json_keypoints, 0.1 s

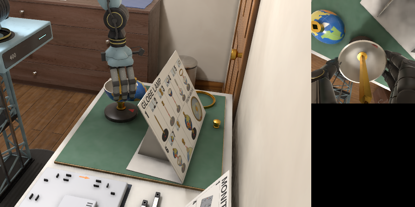R 534 63 139, 3 -4 -100, 51 -86 5, 119, tips 0 -73 176, 30 63 178, 0 69 178, -30 62 178. Base. Camera 874 -937 745, -16 82 -54, 98 21 3
{"arm": {"points": [530.6, 67.7, 259.1, 498.5, 122.8, 135.9, 569.7, 3.2, 142.6], "thumb": [0.0, -73.3, 175.7], "index": [30.3, 63.1, 178.0], "middle": [0.0, 69.4, 177.8], "ring": [-30.3, 62.2, 177.9]}, "base": [0.0, 0.0, 0.000]}

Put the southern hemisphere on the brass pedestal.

{"arm": {"points": [530.8, 67.7, 259.1, 501.8, 117.9, 136.2, 566.8, 8.6, 142.2], "thumb": [0.0, -69.3, 178.7], "index": [30.3, 72.1, 179.0], "middle": [0.0, 67.4, 179.8], "ring": [-30.3, 73.2, 178.9]}}
